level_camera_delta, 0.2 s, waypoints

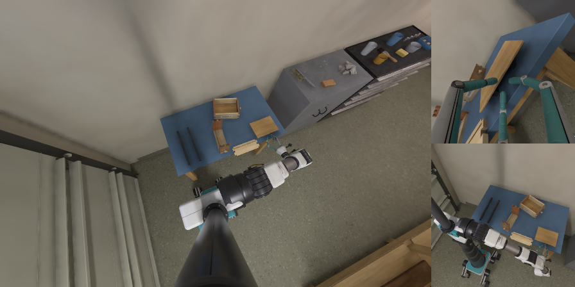R 485 1197 531, -37 26 89, 10 97 -24, 30, tips 0 -21 200, 18 11 199, -19 11 199. Base. Camera 1223, -1 93 36, 100 1 0

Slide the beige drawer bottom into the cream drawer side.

R496500509500500500501t500500500i501500500m500500500
